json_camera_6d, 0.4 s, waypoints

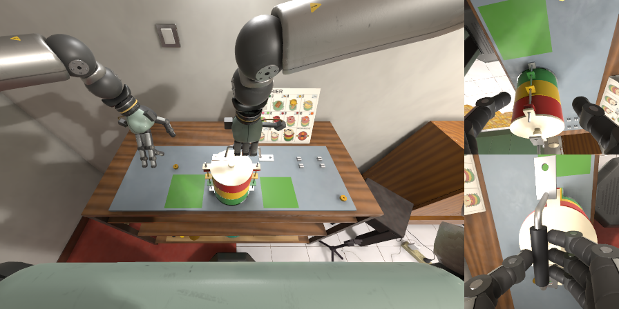R 39 -27 503, 1 44 90, 0 90 -44, 13, tips 0 -17 145, 23 15 146, 0 14 147, -23 14 147. L -236 -42 563, 37 60 71, 24 -80 54, 69, tips 0 44 145, 23 -101 131, 0 -42 147, -23 -102 130. Base. Head 0 52. Camera 699, 0 -61 -79
{"right": {"position": [0.039, -0.027, 0.503], "rotation": [1.000, -0.003, -0.005, 0.001, 0.896, -0.443], "gripper": 0.013, "thumb": [0.000, -0.017, 0.145], "index": [0.023, 0.015, 0.146], "middle": [0.000, 0.014, 0.147], "ring": [-0.023, 0.014, 0.147]}, "left": {"position": [-0.236, -0.042, 0.563], "rotation": [-0.895, 0.030, 0.446, 0.244, -0.803, 0.544], "gripper": 0.069, "thumb": [0.000, 0.044, 0.145], "index": [0.023, -0.101, 0.131], "middle": [0.000, -0.042, 0.147], "ring": [-0.023, -0.102, 0.130]}, "base": [0.000, 0.000, 0.000], "head": [-0.001, 0.907]}

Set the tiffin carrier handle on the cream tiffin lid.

{"right": {"position": [0.001, -0.015, 0.512], "rotation": [1.000, -0.001, -0.001, 0.000, 0.897, -0.443], "gripper": 0.000, "thumb": [0.000, -0.009, 0.142], "index": [0.023, 0.011, 0.145], "middle": [0.000, 0.009, 0.145], "ring": [-0.023, 0.009, 0.145]}, "left": {"position": [-0.236, -0.043, 0.563], "rotation": [-0.895, 0.030, 0.446, 0.244, -0.803, 0.544], "gripper": 0.070, "thumb": [0.000, 0.045, 0.145], "index": [0.023, -0.104, 0.128], "middle": [0.000, -0.043, 0.147], "ring": [-0.023, -0.103, 0.129]}, "base": [0.000, 0.000, 0.000], "head": [0.001, 0.907]}
